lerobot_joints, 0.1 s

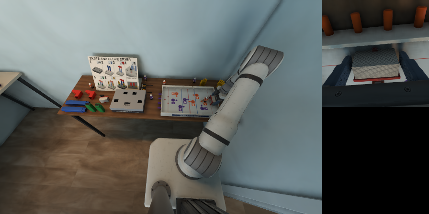R joints 33 55 91 16 42 45, 554 -270 836, 0 22 -98, -100 0 0, 79. Torso joints 567. Base. Head 3 58. Camera -7 153 1584, 53 2 -85, 5 -100 0
{"j1.pos": 32.9, "j2.pos": 54.5, "j3.pos": 91.1, "j4.pos": 15.8, "j5.pos": 42.4, "j6.pos": 44.7, "grip.pos": 72, "t1.pos": 567.1, "forward.pos": 0.0, "left.pos": 0.0, "turn_left.pos": 0.0, "pan.pos": 2.7, "tilt.pos": 57.8}

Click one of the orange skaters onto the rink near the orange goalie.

{"j1.pos": 32.9, "j2.pos": 54.4, "j3.pos": 91.1, "j4.pos": 15.8, "j5.pos": 42.6, "j6.pos": 44.8, "grip.pos": 73, "t1.pos": 567.2, "forward.pos": 0.2, "left.pos": 0.0, "turn_left.pos": 0.0, "pan.pos": 2.7, "tilt.pos": 57.8}
